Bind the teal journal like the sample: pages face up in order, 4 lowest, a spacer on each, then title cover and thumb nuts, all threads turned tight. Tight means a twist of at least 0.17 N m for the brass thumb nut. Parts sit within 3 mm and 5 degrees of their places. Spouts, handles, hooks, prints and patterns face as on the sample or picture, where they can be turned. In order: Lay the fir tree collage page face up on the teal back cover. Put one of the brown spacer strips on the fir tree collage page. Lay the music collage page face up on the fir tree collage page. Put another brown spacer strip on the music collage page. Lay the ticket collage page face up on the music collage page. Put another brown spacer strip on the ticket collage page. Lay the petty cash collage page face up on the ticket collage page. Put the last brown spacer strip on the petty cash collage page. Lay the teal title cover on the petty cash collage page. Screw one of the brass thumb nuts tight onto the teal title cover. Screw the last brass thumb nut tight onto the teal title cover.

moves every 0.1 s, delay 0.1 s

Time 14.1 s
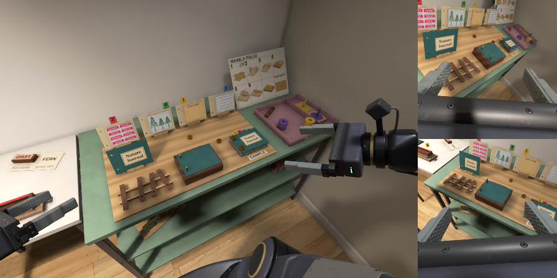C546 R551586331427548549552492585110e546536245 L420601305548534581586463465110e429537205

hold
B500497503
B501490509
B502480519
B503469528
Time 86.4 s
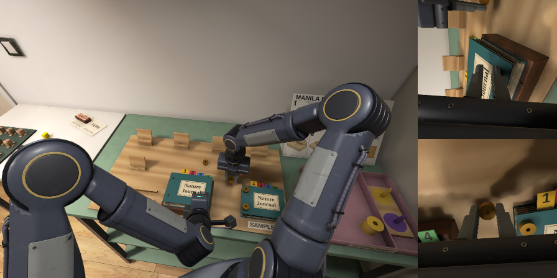C545 R524666362500600500598500480025e568557326 L496653337505557582497582443012e444559294

R493467498500481500500
R487472498500481500500
R476481497500481500500
R467488496500481500500
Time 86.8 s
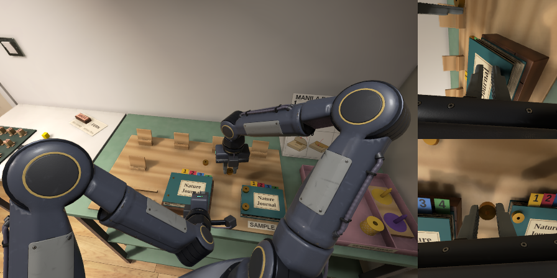C545 R520653362500600500600500507025e569552319 L496653337505557582497582443012e444559294

R462493494500481500500
R461494494500481500500
R461494494500481501500
R461493495500481501500e485512519
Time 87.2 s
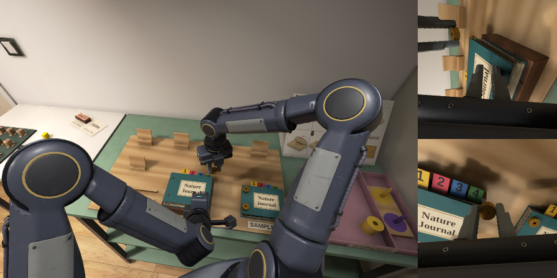C545 R504650360500600500594500535025e564554324 L496653337505557582497582443012e444559294

R461493495500481500500
R462494495500481500500
R462494495500481500500
R462494494500481500500
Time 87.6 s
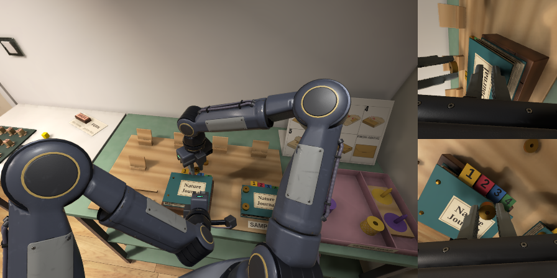C545 R488648359500600500580500560025e557558332 L496653337505557582497582443012e445559294

R462494494501482500500
R463494495501482501500
R469495496500485501500
R479496497500489500500
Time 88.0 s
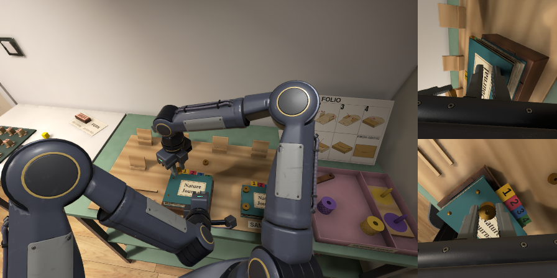C545 R474646357500600500564500577025e546562338 L496653337505557582497582443012e445559294

R488497498
hold
hold
R501500499
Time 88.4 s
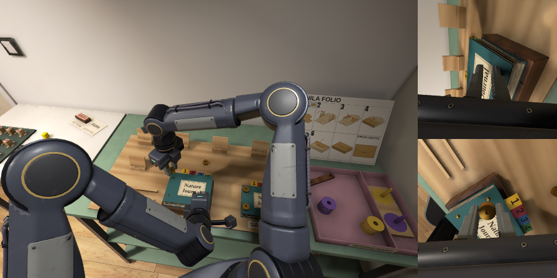C545 R468645356500600500556500583025e542564340 L496653337505557582497582443012e445559294

hold
hold
R500503499
R500508499
R500514499
